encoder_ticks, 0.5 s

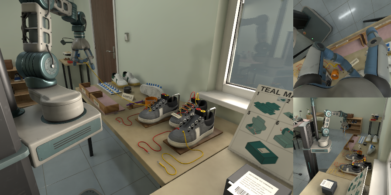R joints -85 59 6 102 -1 72 30, 385 323 279, 0 0 -100, 100 -5 0, 0, tips 0 -7 126, 98 0 156, 0 7 126, -98 0 156. Torso joints 586. Base. Camera -229 -583 456, 77 54 -35, 58 -82 0
1079,2717,2118,3205,2038,2868,2387,0,0,-7,126,98,0,156,0,7,126,-98,0,156,586,0,0,2048

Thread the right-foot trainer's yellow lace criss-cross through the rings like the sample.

1174,2842,2091,3292,2044,2813,2555,0,0,-2,121,97,0,156,0,-2,116,-98,0,156,586,0,0,2048
